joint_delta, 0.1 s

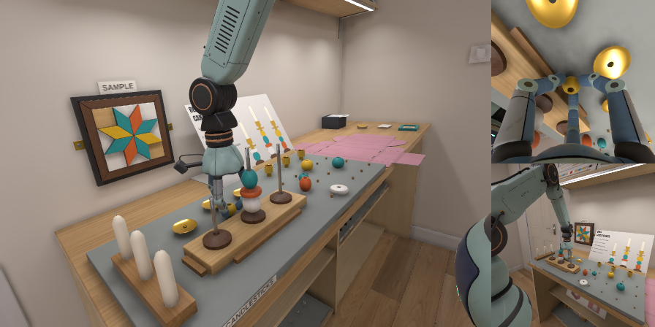R joints -11 39 101 -2 33 73, 481 100 844, -1 0 -100, 50 -87 -1, 25, tips 0 -22 146, 15 9 145, -19 12 146. Torso joints 287. Base. Camera 87 421 1109, 68 -67 -31, -72 -69 -9

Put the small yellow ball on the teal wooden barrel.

R499480502501519499485t500505498i499499499m505494497 B500500500
